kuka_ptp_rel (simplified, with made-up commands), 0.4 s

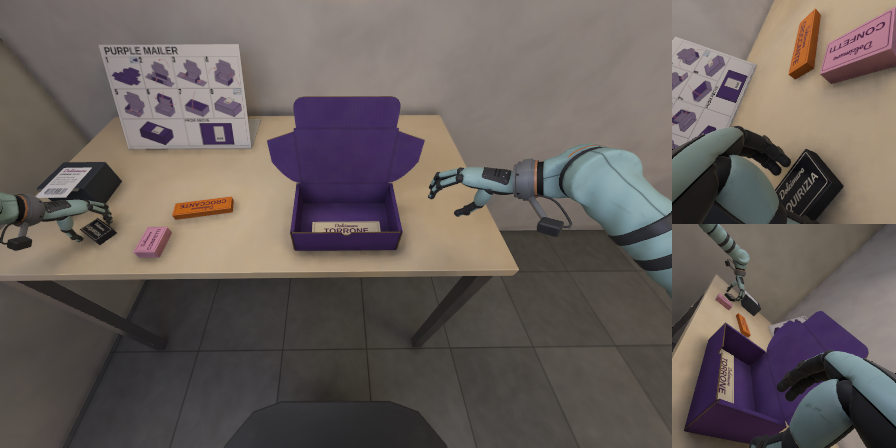R joints 33 64 -13 110 116 -64 -13, 502 -216 967, 19 33 -93, 46 80 38, 48, tips 13 9 104, 18 70 105, 4 70 105. L joints 40 61 -4 41 107 -77 -48, 551 600 827, 8 13 -99, -85 52 0, 57, tips 13 -3 105, 18 -71 105, 3 -73 105. Torso joints 214. Base. Head 0 42. Camera 158 -1 1330, 63 0 -78, 0 -100 0

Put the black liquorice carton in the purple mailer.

R: PTP_REL {A1 -0.45, A2 0.10, A3 0.36, A4 0.41, A5 -0.21, A6 0.34, A7 -0.04}
R: GRIP(48.0)
L: PTP_REL {A1 -0.16, A2 -0.68, A3 0.16, A4 -0.92, A5 -0.30, A6 0.79, A7 -1.36}
L: GRIP(45.1)
L: SET_thumb({thumb_x 0.0, thumb_y -3.8, thumb_z 0.0})
L: SET_index({index_x -0.1, index_y 6.3, index_z 0.0})
L: SET_middle({middle_x 0.0, middle_y 6.1, middle_z 0.0})
